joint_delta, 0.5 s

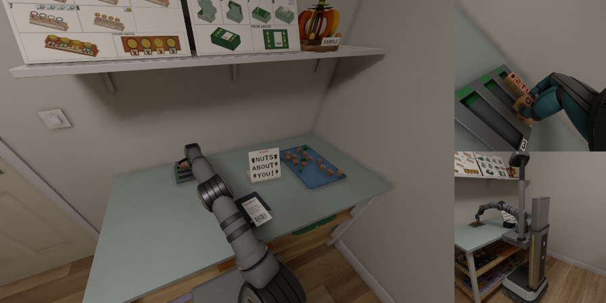R joints -16 63 -20 47 18 32 0, 723 87 59, 6 0 -100, 100 2 6, 11, tips 13 23 104, 13 54 106, 6 37 53. Torso joints 472. Base. Camera 21 128 677, 74 -28 -62, -36 -93 0

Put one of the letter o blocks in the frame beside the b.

R507523511505503471491489t500509497i502490497m500500500 B500500500
